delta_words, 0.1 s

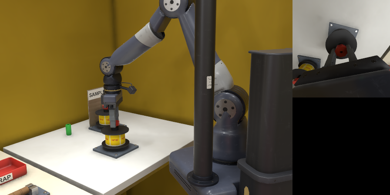R -133 379 1154, 0 100 0, -16 0 -99, 34. Camera 491, -1 24 97, 100 3 0

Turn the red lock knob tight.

R up 1 tipaway 0 open 12
